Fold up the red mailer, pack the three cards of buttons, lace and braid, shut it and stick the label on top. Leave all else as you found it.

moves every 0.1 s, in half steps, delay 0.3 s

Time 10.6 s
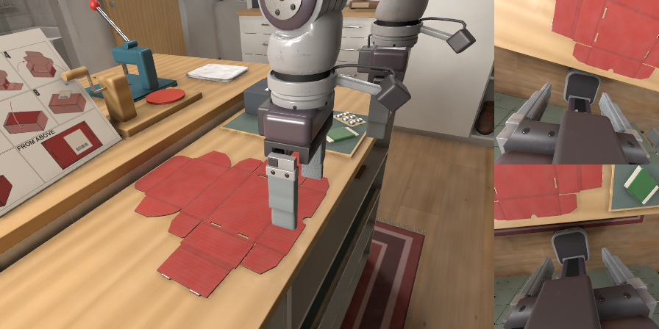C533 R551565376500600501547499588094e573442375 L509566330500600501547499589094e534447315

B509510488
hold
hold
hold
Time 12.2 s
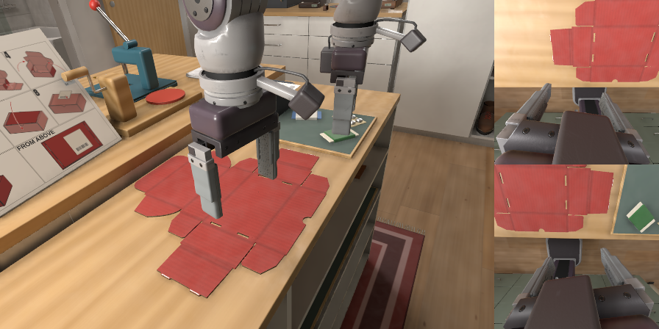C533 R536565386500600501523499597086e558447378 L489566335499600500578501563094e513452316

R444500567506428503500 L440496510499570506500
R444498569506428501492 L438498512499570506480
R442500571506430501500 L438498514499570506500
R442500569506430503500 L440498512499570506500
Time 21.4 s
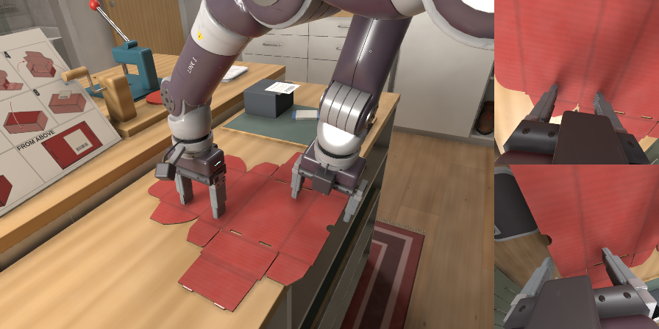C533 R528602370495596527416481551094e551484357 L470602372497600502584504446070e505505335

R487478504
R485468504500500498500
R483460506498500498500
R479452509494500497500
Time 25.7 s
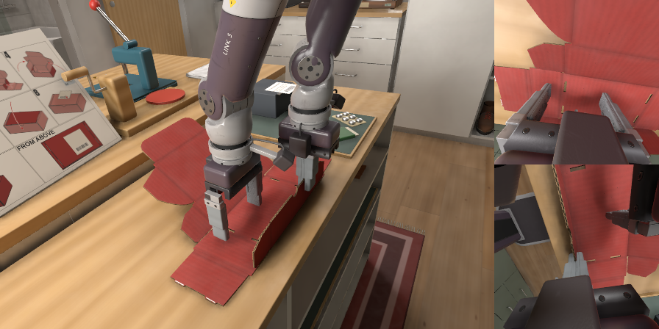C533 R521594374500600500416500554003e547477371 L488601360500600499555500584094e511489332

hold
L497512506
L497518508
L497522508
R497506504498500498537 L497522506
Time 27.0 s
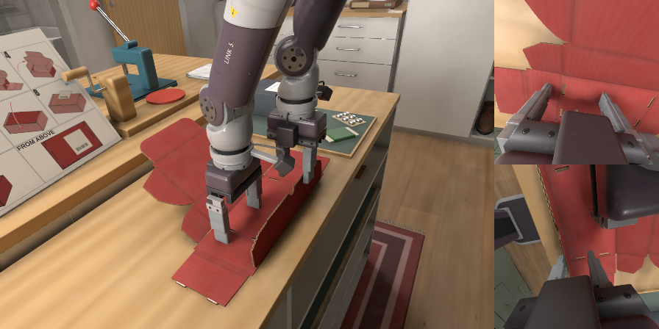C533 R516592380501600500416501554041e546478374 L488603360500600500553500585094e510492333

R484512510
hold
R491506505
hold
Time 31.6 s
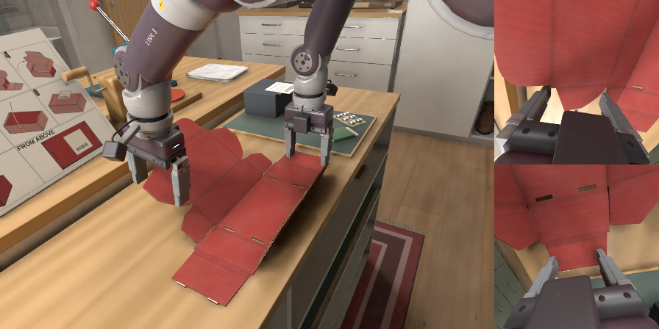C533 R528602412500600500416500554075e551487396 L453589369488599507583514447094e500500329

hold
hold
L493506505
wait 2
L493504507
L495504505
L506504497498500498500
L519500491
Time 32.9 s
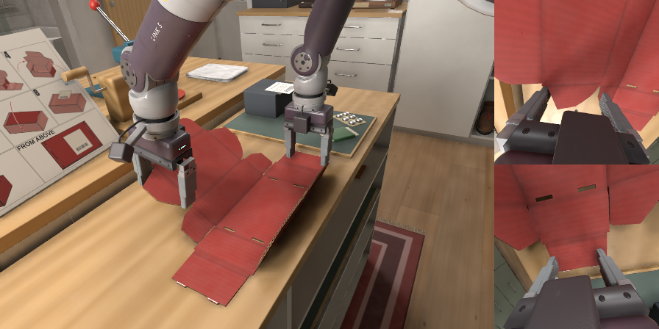C533 R528602412501600500415500553075e551487396 L457587367487599508583515447094e502494328

L549454470500502500500
L544468474
L540476475
L540480475
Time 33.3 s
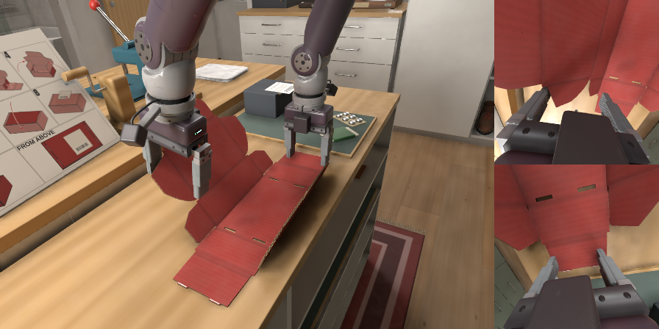C533 R528602412501600500415500553075e551487396 L465578362486599509583517447094e507481325

L540484475
L542490473
L544494472
L549496470
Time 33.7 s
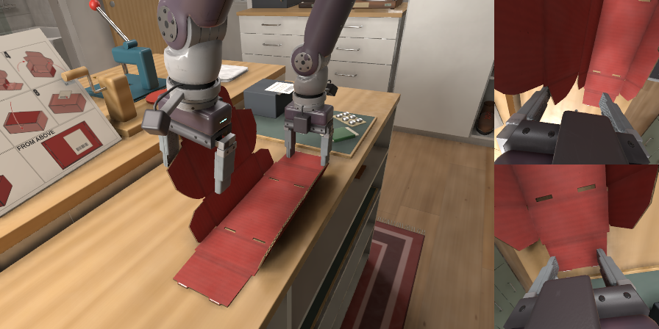C533 R528602412501600500415500553075e551487396 L475572356485598509583517447094e513470320

L562500460495500493500
L575508452491500489500
L578524448490500484500
L576538450490500483500
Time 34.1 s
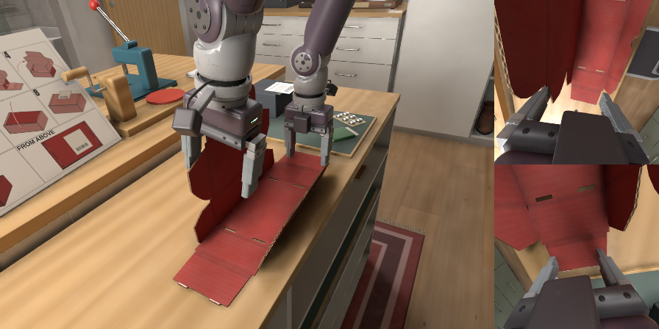C533 R528602412501600500415500553075e551487396 L486570349486599509583517447094e519463316

L567552457490500484500
L558560464490500486500
L542560473493500491500
L527550481
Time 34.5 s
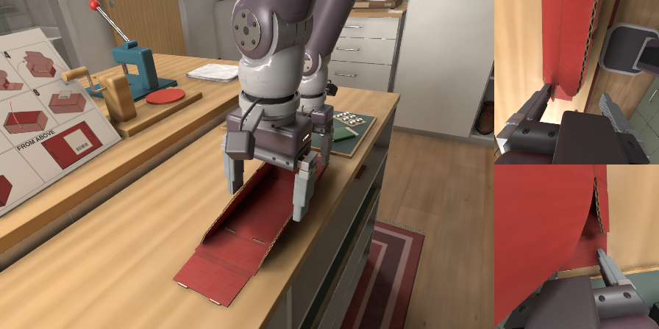C533 R528602412500600500415500553075e551487396 L502575338496600503584506446094e524460314

L513532492
hold
L498506502
hold
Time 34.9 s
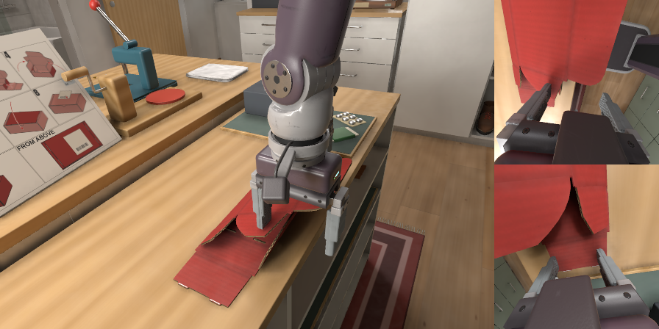C533 R528602412500600500415500553075e551487396 L511586332500600500584500446094e523465317

hold
hold
hold
hold
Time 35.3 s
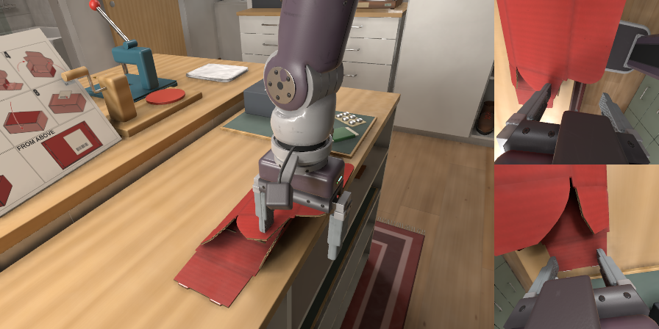C533 R528602412500600500415500553075e551487396 L511586332500600500584500446094e523466318

hold
hold
hold
L467468518502500502500
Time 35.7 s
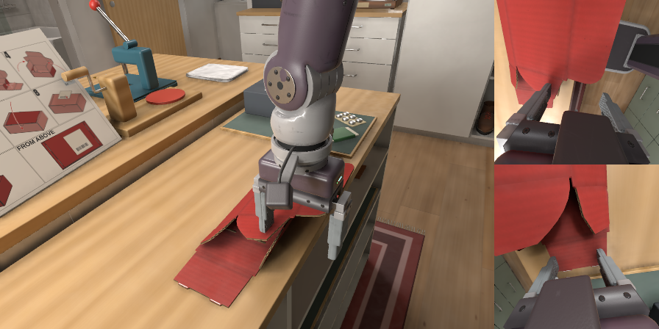C533 R528602412500600500415500553075e551487396 L511586332500600500584500446094e523466318

L439434534503500506500
L419432543507500511500
L409448544508500513500
L401466541510500516500
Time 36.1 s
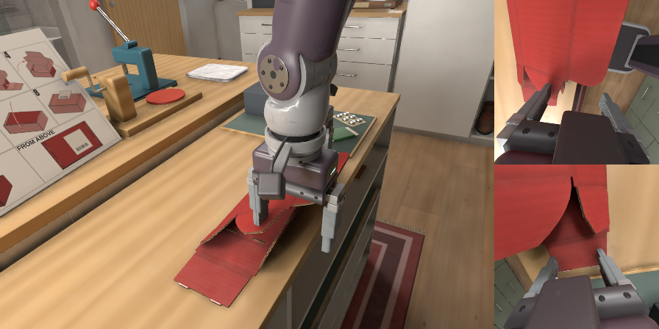C533 R528602412500600500415500553075e551487396 L508581334499600501584502446094e523464317

L396482538510500516500
L384498533
R496512497 L376512521
R486492484 L402536497501500490500
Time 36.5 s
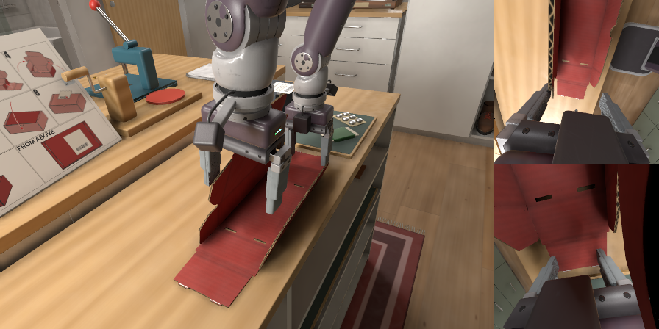C533 R528602412500600500415500553075e551487396 L489571342489599507583513446094e522460313

R473470464500502500495 L439554475503500476500
R456470439 L462562470508502471500
R444488420 L475566474512502469500
R438502409 L491574489520500472500
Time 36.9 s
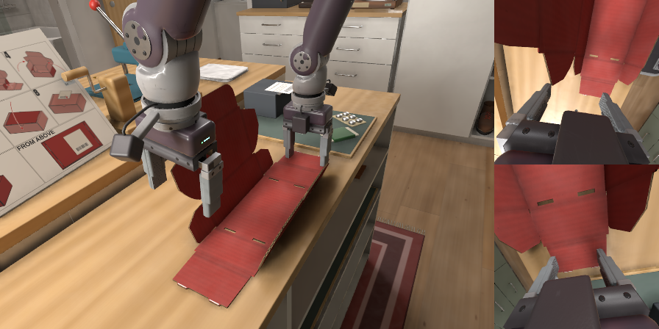C533 R526601409501600500416501554075e551486395 L469576344493599509584511446094e510469314

R438506411 L505578505527500480500
R439514415 L516576518524500485500
R448522426 L519566525520500489500
R466522455 L511544522
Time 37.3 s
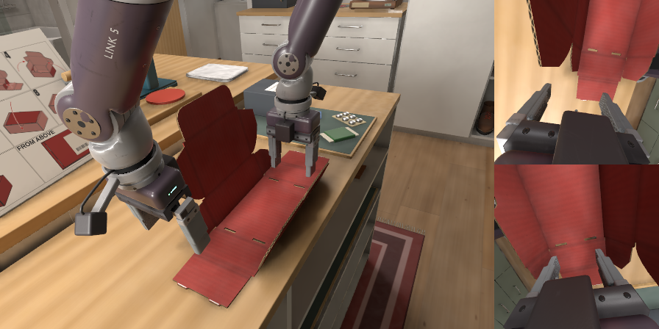C533 R516597392501600501416500554070e546483383 L466589339515597520584499446094e497483310

R482514481 L502522512
hold
hold
hold
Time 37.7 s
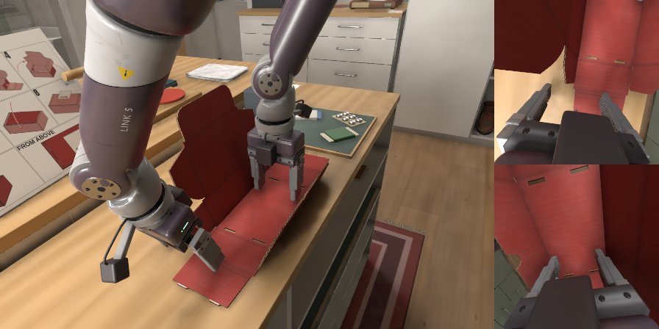C533 R507600379501600501416500554070e540487373 L470600343521593531584499446094e492495309

hold
R495514505498496502500 L502502512502496498500
R497522508 L511502520
R499524506 L514502518502496500500
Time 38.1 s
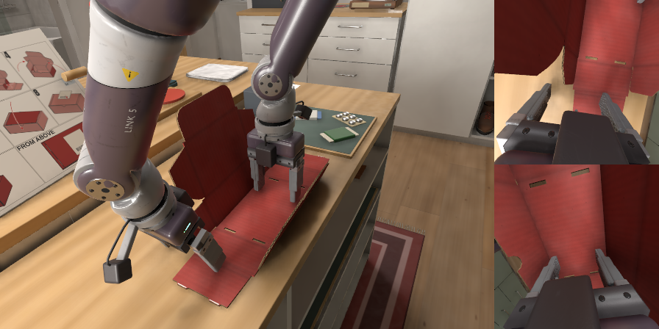C533 R507600379501600500416500554070e540488373 L470601342521593531584499446094e492495309

R500522502500498500500 L512502514502498500490
R500524502 L516504504500500500500
L520504499498500500469
L525504495496500501500
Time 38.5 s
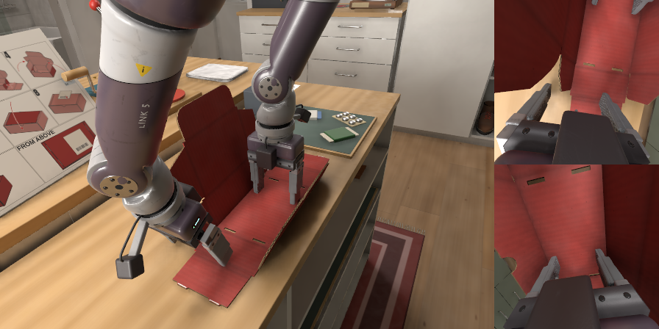C533 R507602379500600499415500552070e540490374 L474600345520592533586500448087e494493311

L537508497492500501493
L539510507489502505500
L540506518487502506500
L539502524487502504500
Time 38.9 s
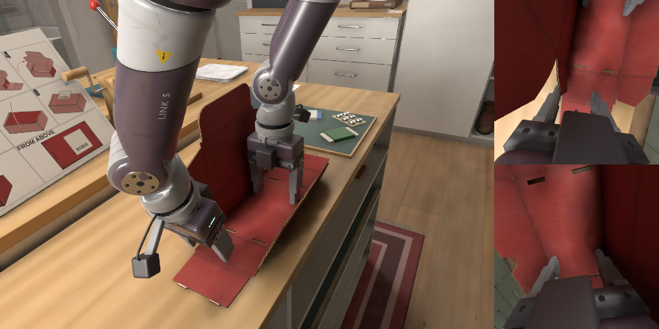C533 R507602379500600500415500552070e539490374 L480600343518594531586501449051e497489311

L538500530492500503500
L534500535
L523498536
L512500532
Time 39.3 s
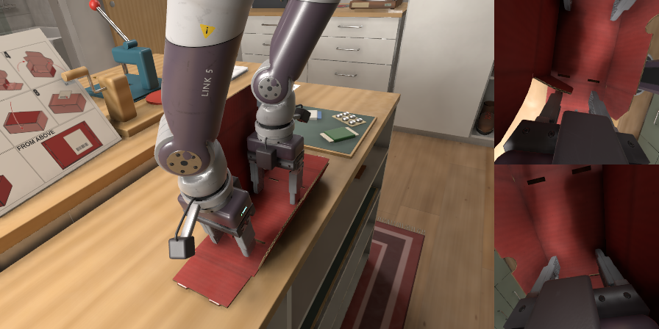C533 R507602379500600499415500552070e540490374 L488600346514596523585500448051e501487316

L504500527
L501500522
L498500518
L494500513
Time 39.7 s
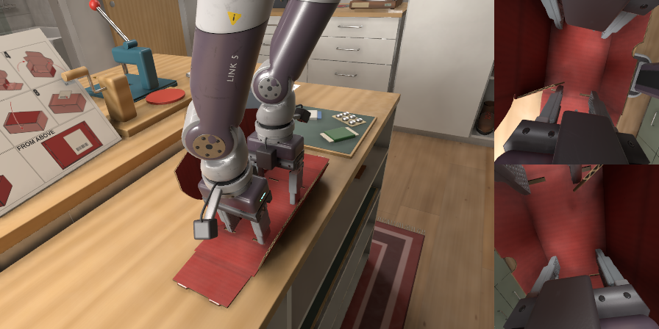C533 R507602379500600499415500552070e539490374 L493600352513597523586500449050e506485321

hold
L494506497498502502500
L492510483494502503480
L483510465491500505500
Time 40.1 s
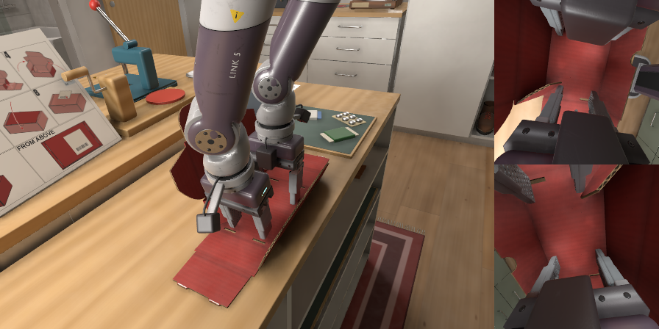C533 R507602379500600499415500552070e539490374 L494599353513596523586500448050e506485322

L472508452491500505460
L458508438494500503470
L455508429496500501500
L484506427
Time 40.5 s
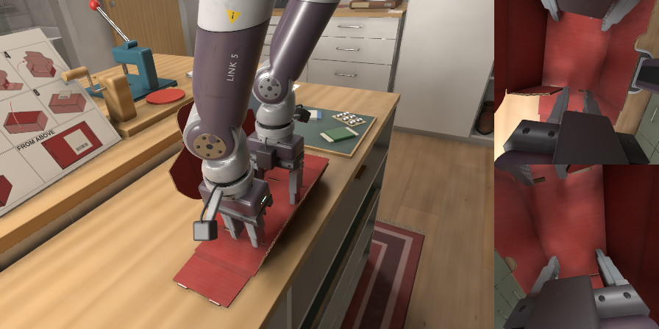C533 R507602379500600499415500552070e539490374 L492600347511598518585500448016e506485321

L524502431498500502500
Re512484489 L554502443e531452464
L564502460
L551502495
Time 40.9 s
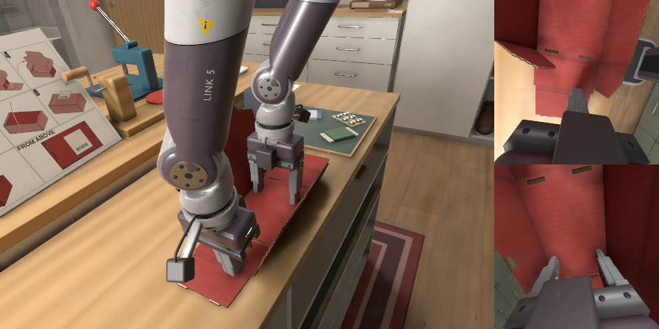C533 R507602379500600500415500552070e540490374 L488601332510598517585500448000e501484312

L531500526
L510500530
L500500516
hold
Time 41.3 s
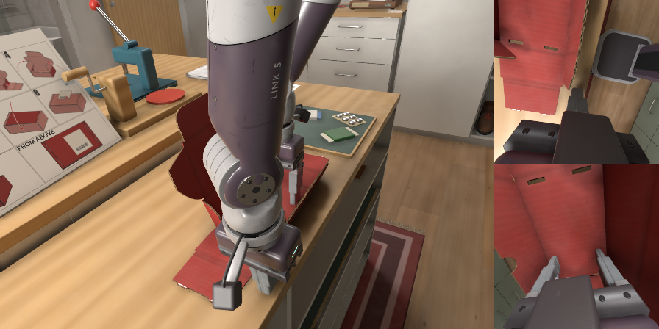C533 R507602379500600500415500552070e540490374 L500601326508598516585501448000e506480309

hold
hold
L491500507
L482500516
L465500532
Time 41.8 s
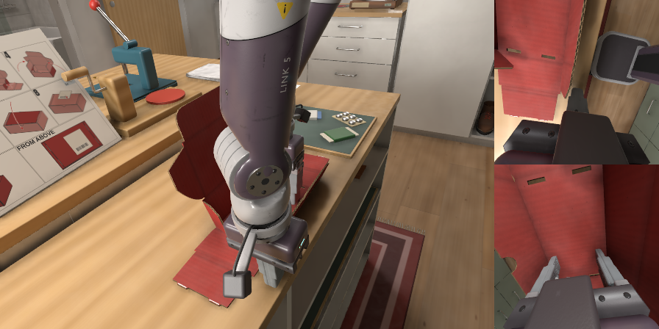C533 R507602379500600499415500552070e540490374 L502601328509598516585501448000e507480312

L456500544
L457500551
L464498556
L472496559
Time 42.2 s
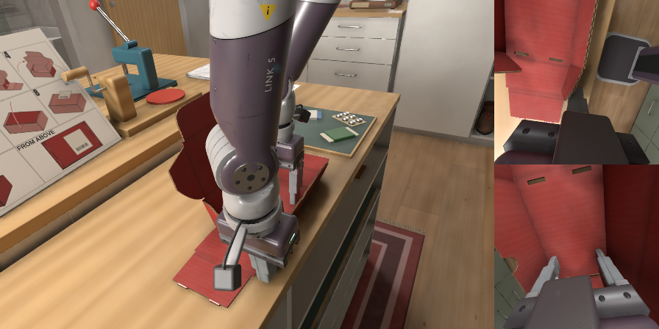C533 R507602379500600499415500552070e540490374 L497601332509598516585501448000e505481314

L480496560
L488496557
L497498552
L504498545500500498500
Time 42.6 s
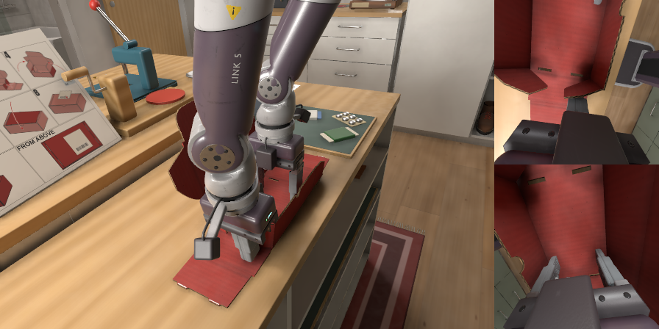C533 R507602379500600499415500552070e540490374 L493601341509598515585500448000e504482319

L507498535
L506498529
L505500519
L506500515
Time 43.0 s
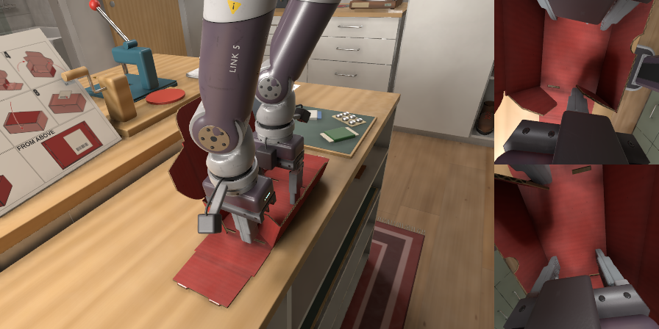C533 R507602379500600499415500552070e540490374 L494600349509598515585500448000e506483324

L503500510
hold
L488504502
L474508496
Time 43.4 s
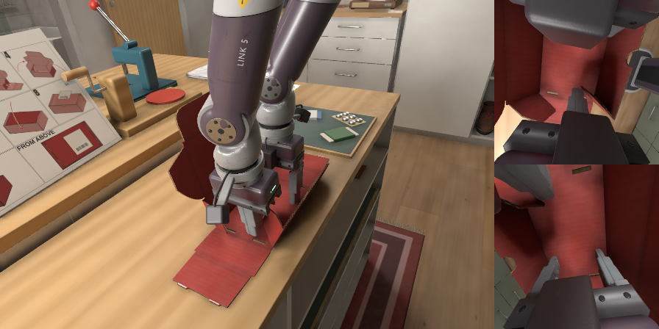C533 R507602379500600499415500552070e540490374 L496599352509598515585500448000e508483326

L472510496
L482508500
hold
hold
